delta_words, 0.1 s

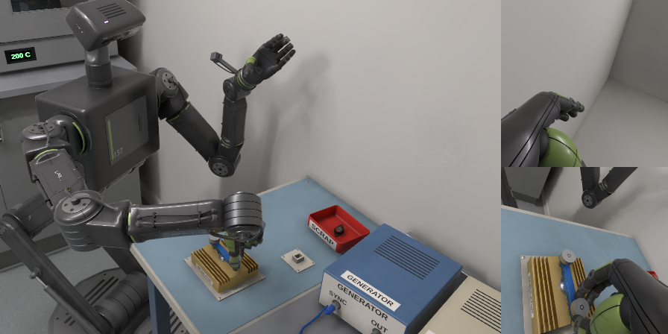R 5 687 751, 0 100 0, 7 0 100, 17, tips 15 31 124, 24 63 125, 6 63 125, -9 40 61, -21 40 55. L 53 364 1109, 3 -33 -94, -67 69 -26, 96, tips 15 12 123, 21 -106 124, 4 -106 125, -13 -107 122, -28 -104 102. Base. Camera 756, 3 52 85, 100 -5 0

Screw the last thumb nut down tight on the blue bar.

R right 0 cw 24 close 15t502519494i498491497m500491497r500500498l500499499 L left 1t500500500i500500500m500500500r500500500 B500500500
